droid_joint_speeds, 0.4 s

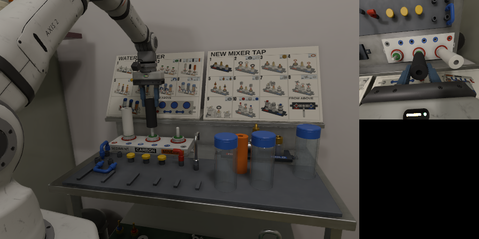R joints -6 44 70 0 66 2, 716 75 177, 0 0 -100, -8 100 0, 41. Torso joints 508. Camera -92 -338 343, 91 33 -25, 33 -94 -4

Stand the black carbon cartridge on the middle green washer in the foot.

[0.00, 0.08, 0.08, 0.00, -0.16, 0.00, 0.69, 0.000]
